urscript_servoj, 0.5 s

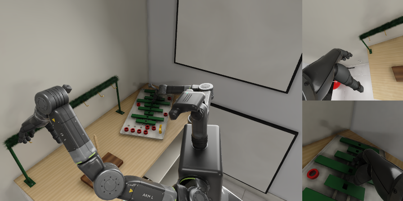R joints 93 101 -98 93 49 -56 108, 387 -718 36, 42 0 -91, -1 -100 0, 21, tips 15 21 125, 15 72 125, 6 43 75, -10 40 66, -22 39 60. L joints 125 15 -47 43 53 -110 18, 594 202 479, 0 0 -100, -100 0 0, 96, tips 15 12 123, 21 -106 124, 4 -106 125, -13 -107 122, -28 -104 102. Torso joints 215. Base. Camera 90 654 1031, 18 -79 -58, -98 -21 -2
servoj([1.6188, 1.7615, -1.7058, 1.6177, 0.8513, -0.9809, 1.8767]) # right
rq_move(198) # right
set_thumb([0.015, 0.021, 0.125]) # right
set_index([0.015, 0.072, 0.125]) # right
set_middle([0.006, 0.043, 0.075]) # right
set_ring([-0.010, 0.040, 0.066]) # right
set_little([-0.022, 0.039, 0.060]) # right
servoj([2.1872, 0.2591, -0.8220, 0.7433, 0.9195, -1.9128, 0.3134]) # left
rq_move(0) # left
set_thumb([0.015, 0.012, 0.123]) # left
set_index([0.021, -0.106, 0.124]) # left
set_middle([0.004, -0.106, 0.125]) # left
set_ring([-0.013, -0.107, 0.122]) # left
set_little([-0.028, -0.104, 0.102]) # left
set_torso([0.215])
set_base([0.000, 0.000, 0.0000])

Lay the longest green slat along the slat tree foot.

servoj([1.5995, 1.7534, -1.7325, 1.6118, 0.8324, -0.9472, 1.9157]) # right
rq_move(199) # right
set_thumb([0.014, 0.021, 0.124]) # right
set_middle([0.006, 0.044, 0.075]) # right
set_base([0.000, 0.000, -0.0001])
